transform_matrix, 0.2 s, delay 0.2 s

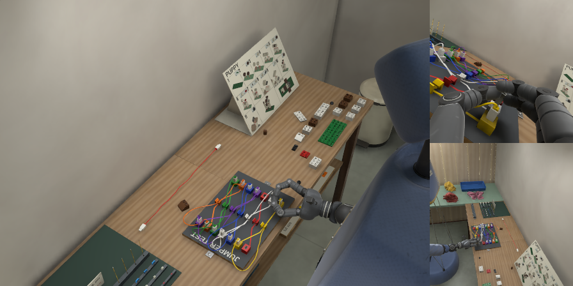R 566 -334 67, 94 33 -4, 32 -85 41, 0, tips 0 -11 160, 15 0 155, -15 14 163. Base. Camera -80 654 1445, 49 -52 -69, -73 -68 -1
matrix: -0.108 0.317 0.942 0.566 0.402 -0.853 0.333 -0.334 0.909 0.415 -0.036 0.067; gripper: 0.000; thumb: 0.000 -0.011 0.160; index: 0.015 0.000 0.155; middle: -0.015 0.014 0.163
base: 0.000 0.000 0.000

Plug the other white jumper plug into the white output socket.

matrix: -0.161 0.392 0.906 0.563 0.406 -0.810 0.423 -0.335 0.899 0.436 -0.029 0.066; thumb: 0.000 0.009 0.145; index: 0.015 -0.006 0.151; middle: -0.015 -0.010 0.149
